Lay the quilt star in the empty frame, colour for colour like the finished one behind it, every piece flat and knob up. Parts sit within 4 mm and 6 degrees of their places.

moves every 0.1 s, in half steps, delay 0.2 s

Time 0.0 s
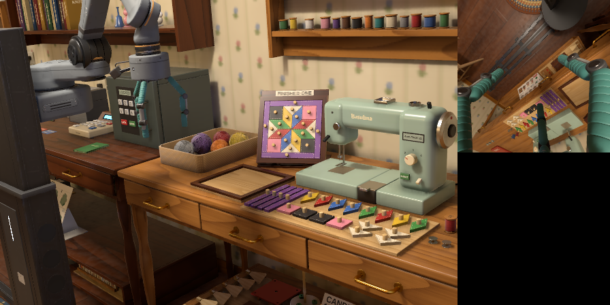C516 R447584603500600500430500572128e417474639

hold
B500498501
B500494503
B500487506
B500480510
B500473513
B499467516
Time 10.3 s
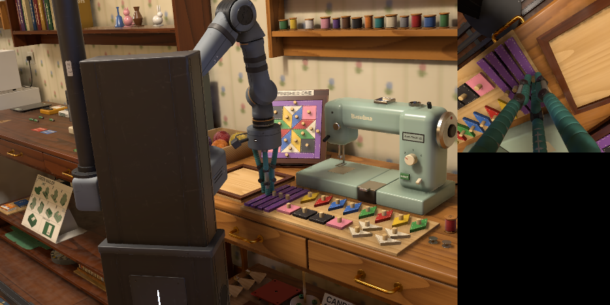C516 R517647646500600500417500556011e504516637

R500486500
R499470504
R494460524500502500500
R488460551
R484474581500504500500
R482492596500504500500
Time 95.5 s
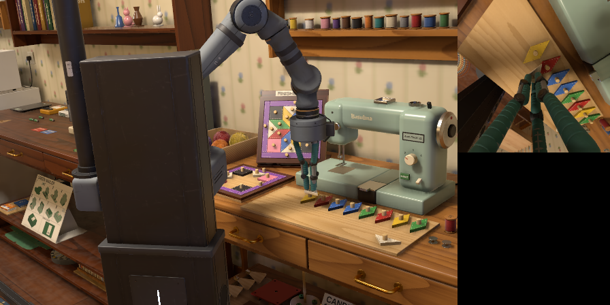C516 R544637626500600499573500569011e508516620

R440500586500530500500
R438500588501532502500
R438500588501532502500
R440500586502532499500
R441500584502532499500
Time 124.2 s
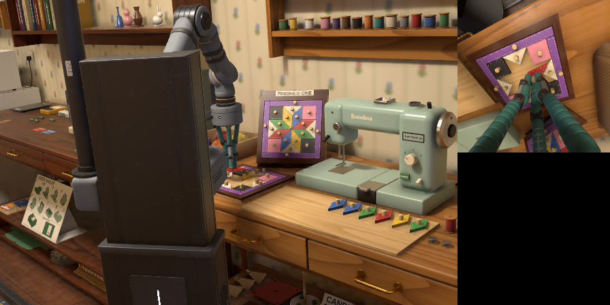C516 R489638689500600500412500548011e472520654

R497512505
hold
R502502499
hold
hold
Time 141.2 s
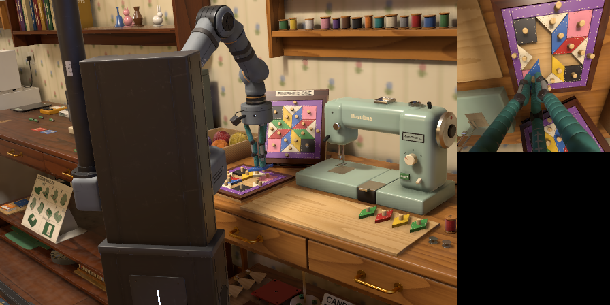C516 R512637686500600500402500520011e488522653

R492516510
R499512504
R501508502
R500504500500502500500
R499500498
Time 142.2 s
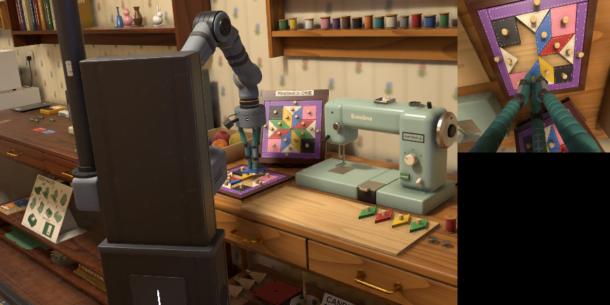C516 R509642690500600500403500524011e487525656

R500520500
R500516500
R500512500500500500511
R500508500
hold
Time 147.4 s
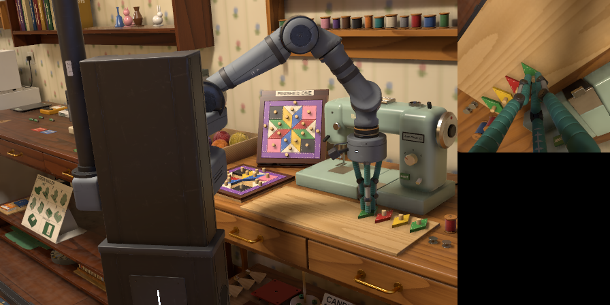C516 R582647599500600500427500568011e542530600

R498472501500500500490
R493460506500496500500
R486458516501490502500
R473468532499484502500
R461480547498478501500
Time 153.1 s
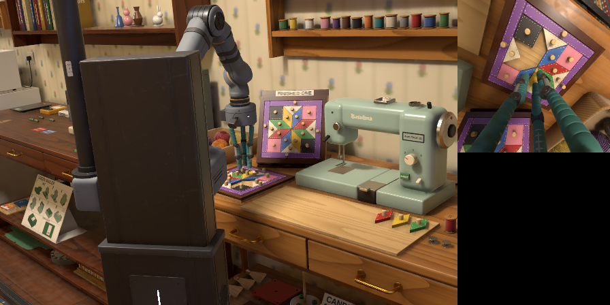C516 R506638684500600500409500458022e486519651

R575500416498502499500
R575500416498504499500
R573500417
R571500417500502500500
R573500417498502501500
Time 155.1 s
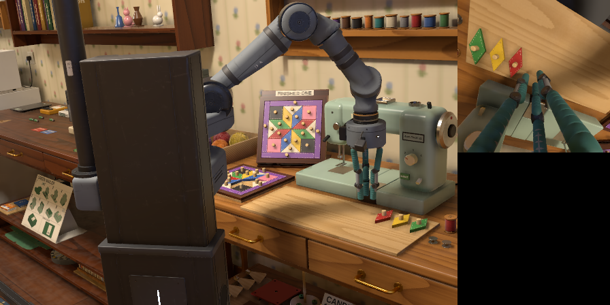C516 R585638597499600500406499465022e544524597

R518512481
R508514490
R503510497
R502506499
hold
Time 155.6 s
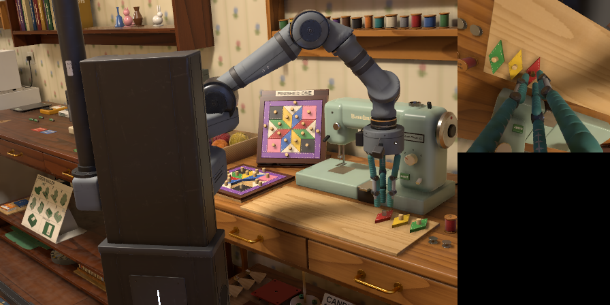C516 R590641590499600500406499466022e548527594

hold
hold
R500512500
R500524500
R500526500
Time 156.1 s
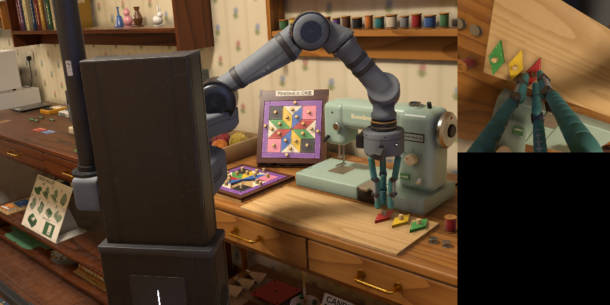C516 R591642590500600500406500466022e548528594

R500522500499500498486
R500514500
R500506500500500500500
hold
hold
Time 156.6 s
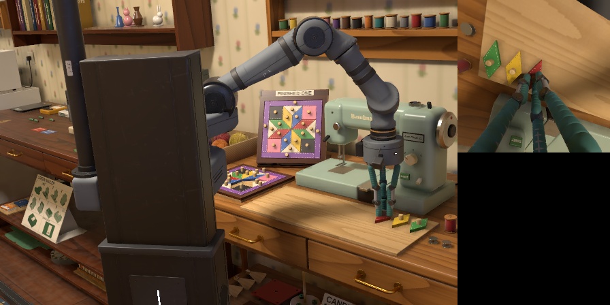C516 R591647590500600500406500466012e550531594

hold
hold
R500486500500500500490
R499472502500502500500
R494460508500506500500
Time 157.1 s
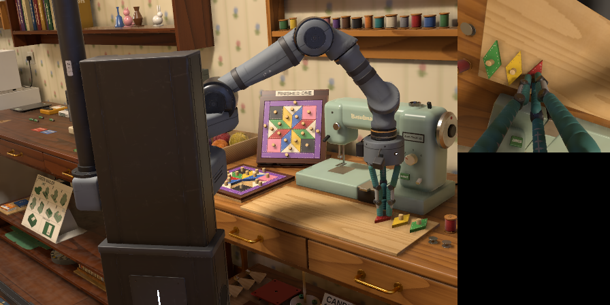C516 R591646590500600500406500466011e549530594

R486458516500510500500
R473466530500518500500
R458480546501526502500
R443490567501528502500
R432498580501528502500
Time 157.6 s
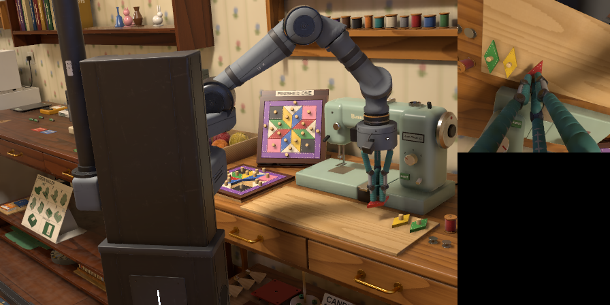C516 R585637597500600500402500479011e542523598

R425500584498528501500
R423500584499528502500
R425500584501526502500
R425500586501528502500
R425500586500528500500
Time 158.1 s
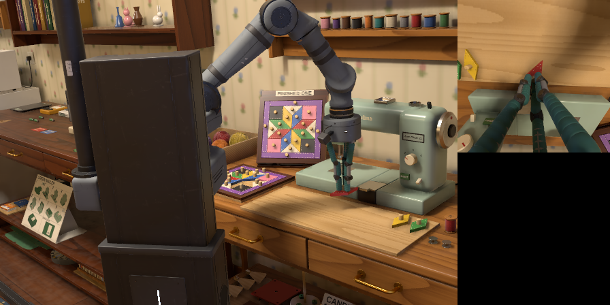C516 R565637619500600500400500505011e528518613

R425500586501528502500
R425500586502528501500
R427500585502528501500
R425500586500528500500
R425500586500528500500
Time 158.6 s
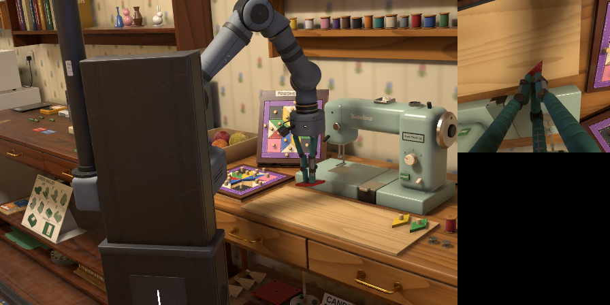C516 R545637641500600500405500531011e512516627

R425500586502528499500
R425500586502528501500
R425500586502528501500
R427500585501528502500
R433500575500528500500
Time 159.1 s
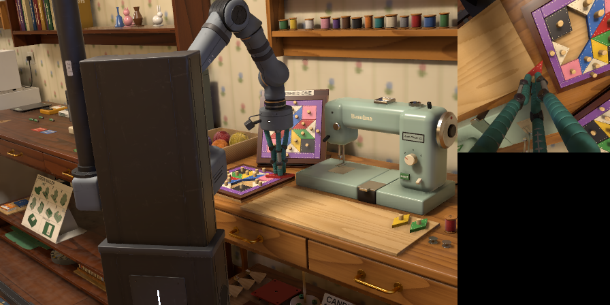C516 R524637664500600500416500555011e497516641

R442500565502528499500
R457504548502526499500
R470510535502522501500
R483516521502514501500
R492516510500508500500e491514506
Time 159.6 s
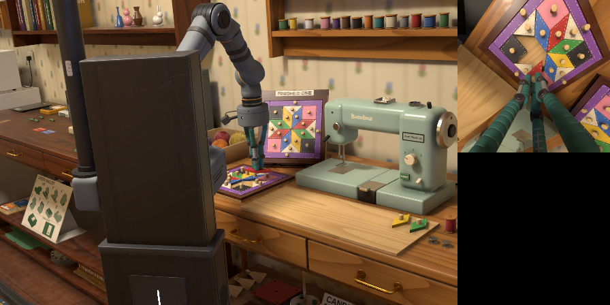C516 R510638680500600500432500574011e486519649

R499512502
R500506500
hold
hold
hold
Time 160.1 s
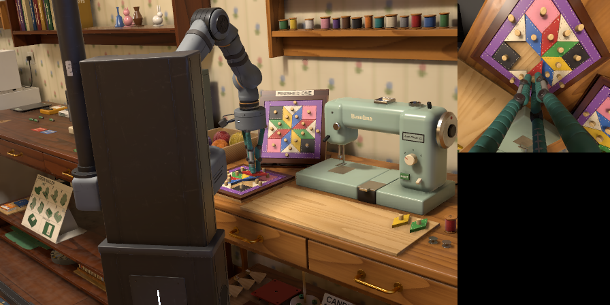C516 R509641681500600500435500576011e486522651

R500512500500496500500
R500526500500492500500
R500528500
R500520500
R500516500
R500512500502500499511
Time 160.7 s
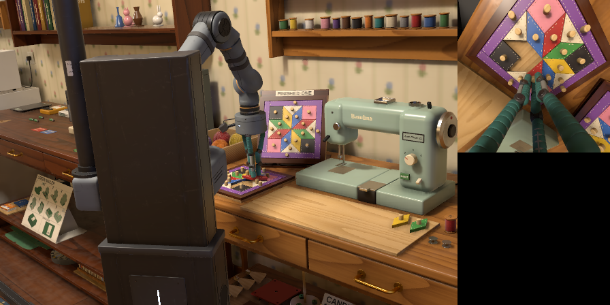C516 R509645681500600500432500574011e487525652

R500508500
R500502500500500500500
hold
hold
hold
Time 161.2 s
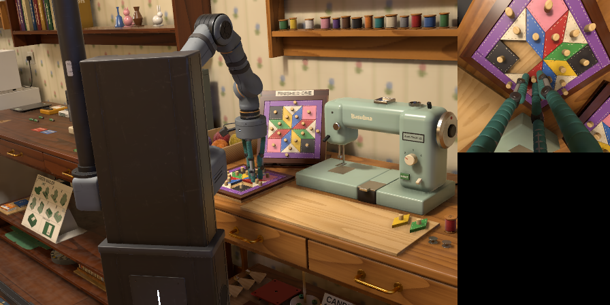C516 R509647681500600500432500574022e488526653

R500486500
R500470500
R506460492500502500500
R514460482500506500500
R529472468500512500500
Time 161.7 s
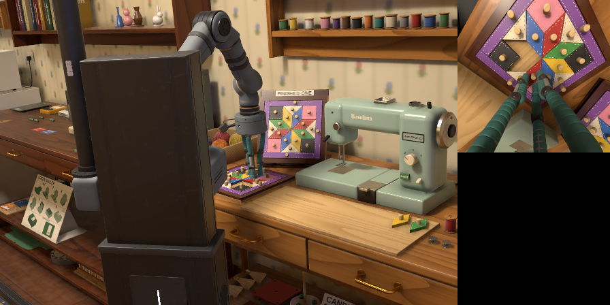C516 R509642681500600500433500574022e486522651

R542488454498516501500
R558498435499516502500
R571500422500516500500
R575500414500516500500
R575498414500516500500
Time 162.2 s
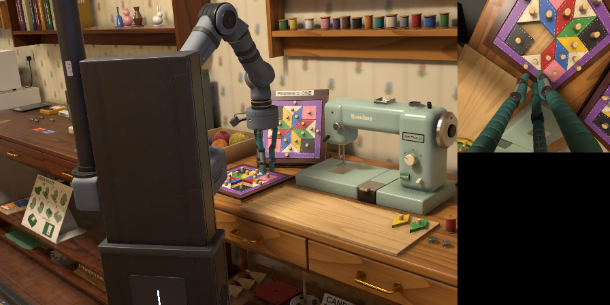C516 R522638666500600500443500582022e495518642

R575500416498516501500
R575502414498516501500
R575500414498516501500
R575500414499518498500
R575500414499518498500
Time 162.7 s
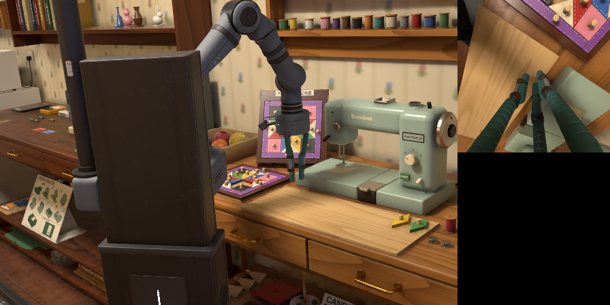C516 R543638644499600500456499590022e510518629

R575500416499516498500
R577500416498516501500e547514451
R575500414498516501500
R575500414500516500500
R575500416499516498500
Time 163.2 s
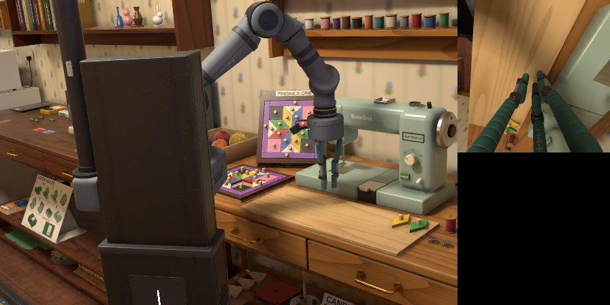C516 R564638621499600500471500596022e524521615

R575500414499516498500
R575500414499516498500
R575500416499516498500
R573500417500518500500
R565500425500518500500
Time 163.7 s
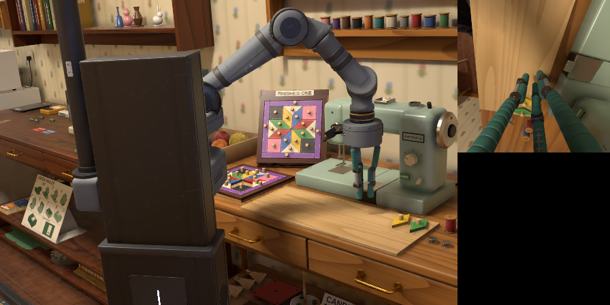C516 R584638598500600500486500599022e539526600

R558500435499516498500
R544504453499514498500
R530508465499512498500
R518514481499508498500
R510514491499504498500
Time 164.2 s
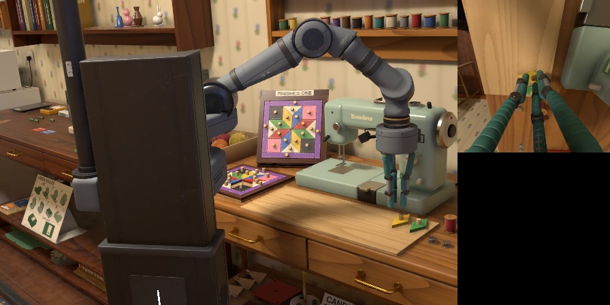C516 R598639583499600500500500600022e550532590

R503510497
R499506498
hold
hold
R501500502
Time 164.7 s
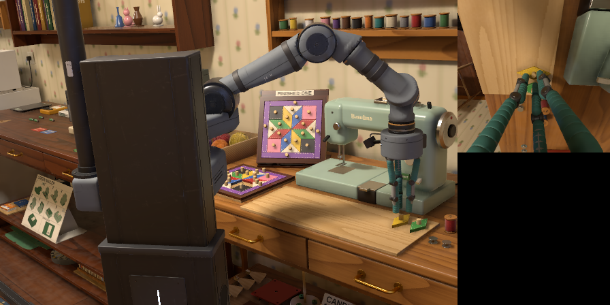C516 R599641581500600500502500600022e551534589

hold
R500502500
R500512500
R500524500
R501526502
R501520502500500500486
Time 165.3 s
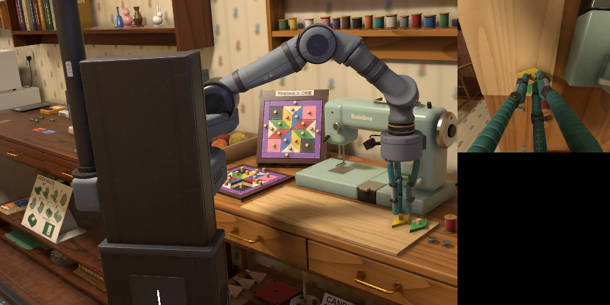C516 R599644581500600500502500600022e552536589

R500512500
R502506499
hold
hold
hold
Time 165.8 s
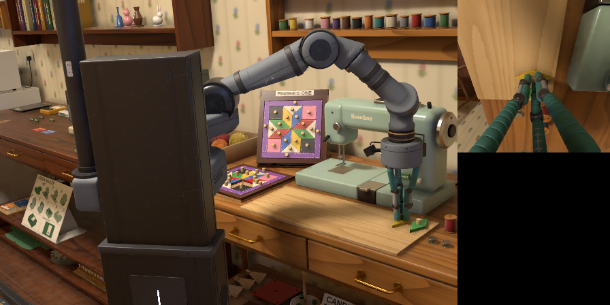C516 R599647582500600500502500600011e553538589

hold
R500486500500500500490
R498472501
R493460506
R483458515500498500500
R470466526500494500500
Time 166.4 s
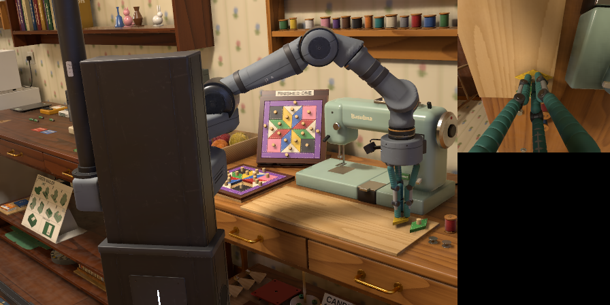C516 R599643582500600500502500600011e551534589

R455480541500494500500
R438492557501494502500
R426498567501492502500
R420500573499492502500
R418498573499492502500
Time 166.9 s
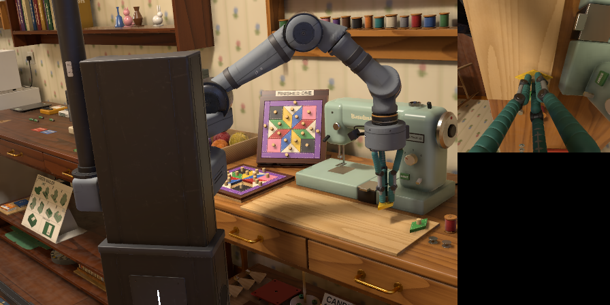C516 R587637592501600501497499600011e539525598

R418500575501494502500
R420500573501494502500
R420500573501492502500
R418500575500492500500e438486547
R418500575500492500500e440490547
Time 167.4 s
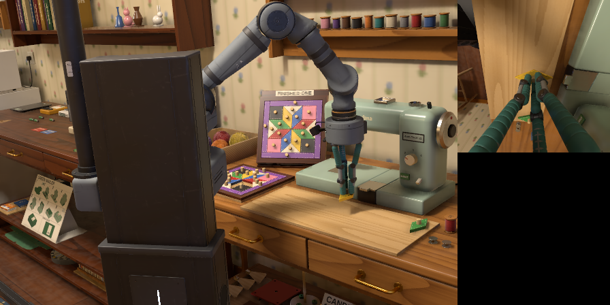C516 R565637612500600500490500600011e524519611

R420500573501492502500e441486542
R420500573501494502500
R420500573501494502500
R420500575501492502500
R418500575500492500500
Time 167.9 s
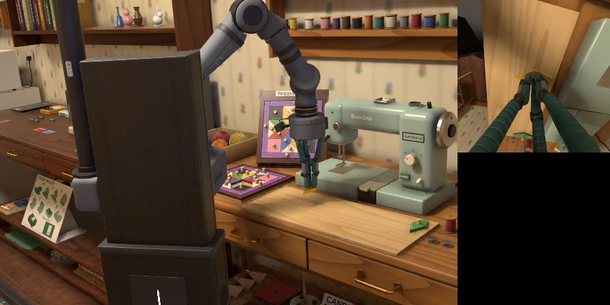C516 R543637632500600500484500599011e507515623

R420500575500492500500
R420500573501492502500
R420500573501492502500
R420500573501494502500
R418500573502494501500
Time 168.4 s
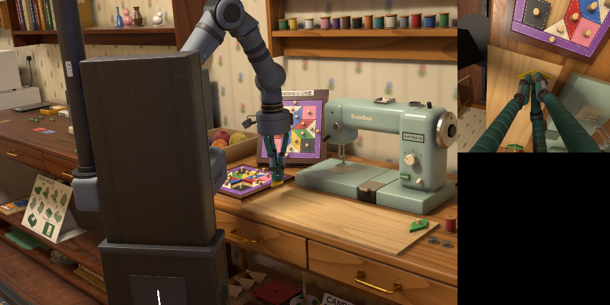C516 R521637651500600500476500597011e492514634

R420500573502492499500
R428500566502492499500
R440500555501492502500
R455504543501494502500
R469510531502494501500
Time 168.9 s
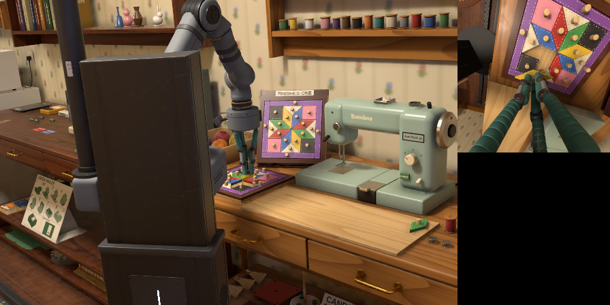C516 R500637670501600500470500595011e477515644

R480516518
R490516509
R497512505
hold
R500502500
